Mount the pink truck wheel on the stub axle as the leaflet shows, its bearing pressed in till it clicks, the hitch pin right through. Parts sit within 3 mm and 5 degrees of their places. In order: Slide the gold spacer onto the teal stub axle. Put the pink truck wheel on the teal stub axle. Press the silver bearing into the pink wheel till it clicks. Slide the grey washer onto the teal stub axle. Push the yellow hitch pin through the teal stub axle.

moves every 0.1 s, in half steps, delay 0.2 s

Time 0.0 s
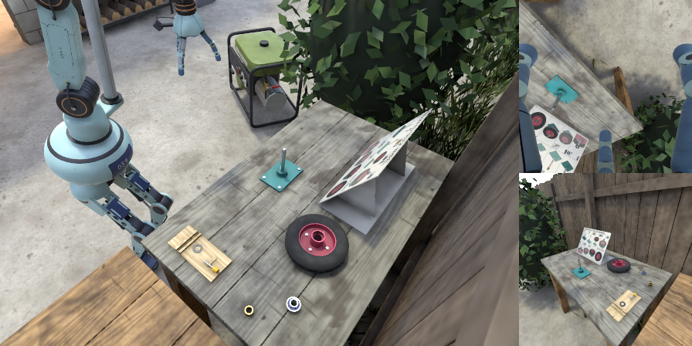C548 R447634497499600500533500594142t500418647i571541647m429541647e361578491

hold
B505499500
B516497500
B531494500
B544492500
B552490500
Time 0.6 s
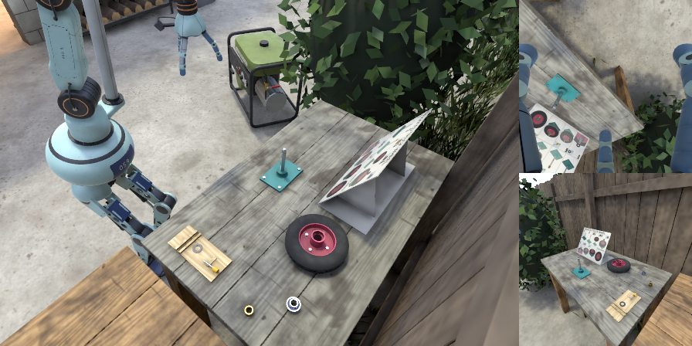C548 R450633496500600500533500594142t500418647i571541647m429541647e364578490

B555490500
B552490500
B545491500
B533494500
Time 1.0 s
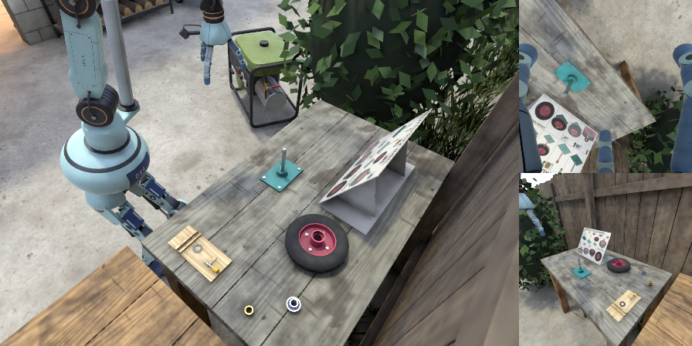C548 R471634484499600500533500594142t500418647i571541647m429541647e383578479

B517497500
hold
B499500500
B500500500
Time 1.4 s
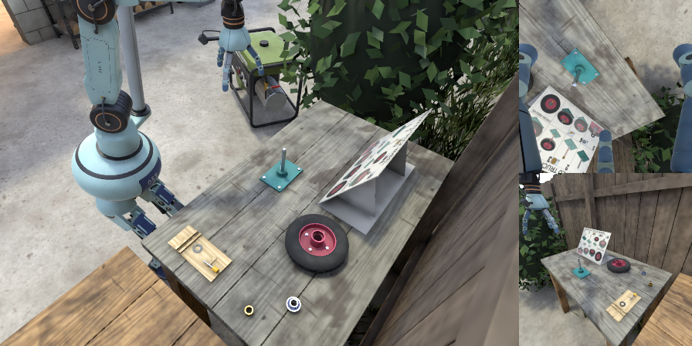C548 R483634477499600500533500594142t500418647i571541647m429541647e396578471

B503500500
B504499500
B505499500
B506499500
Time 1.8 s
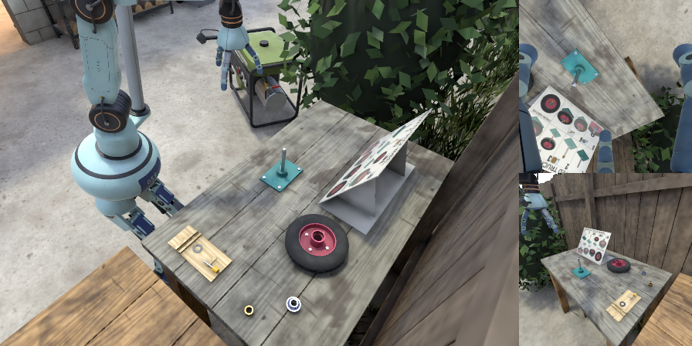C548 R482634477499600500533500594142t500418647i571541647m429541647e396578471

B507499500
B507499500
B507498500
B508498500
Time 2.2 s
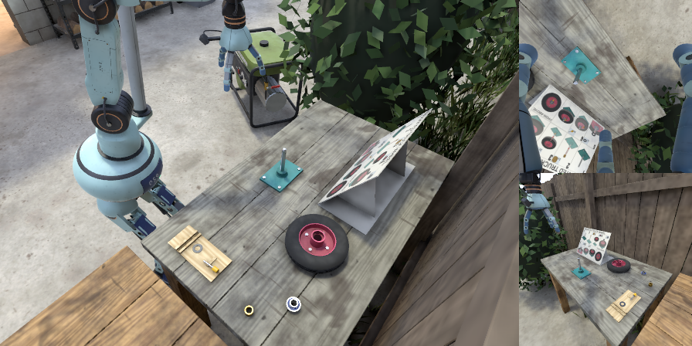C548 R485634476499600500533500594142t500418647i571541647m429541647e399578470

B509498500
B509499500
B509499500
B510498500
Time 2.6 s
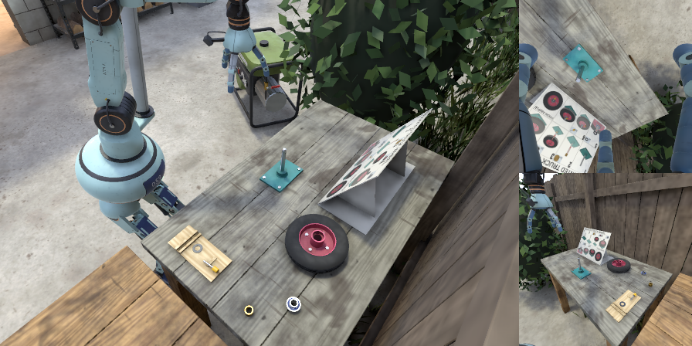C548 R488634474499600500533500594142t500418647i571541647m429541647e402578468

B510498500
B511498500
B511498500
B510498500
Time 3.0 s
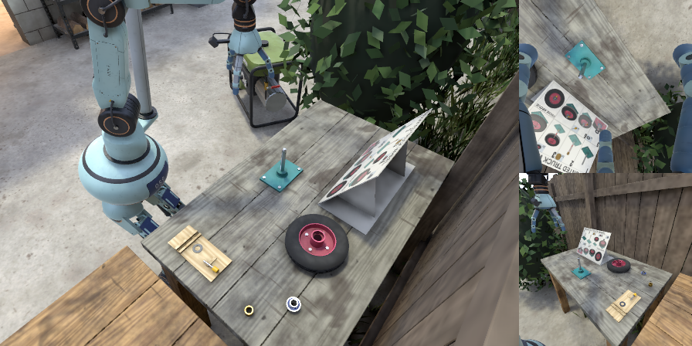C548 R491634472499600500533500594142t500418647i571541647m429541647e405578466

B510498500
B510498500
B510498500
B510498500
